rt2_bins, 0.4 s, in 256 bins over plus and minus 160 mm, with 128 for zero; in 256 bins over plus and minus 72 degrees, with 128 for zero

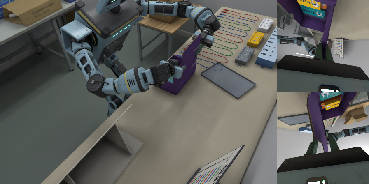R 625 -79 208, -2 90 -44, -100 -1 3, 35. L 619 100 172, -1 -90 -44, 100 1 -3, 8. Base. Camera 1016 -846 913, -46 52 -72, 79 61 -7

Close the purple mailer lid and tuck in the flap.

0 151 83 137 128 128 128 116 128 128 128 128 128 128 245 128 128 128
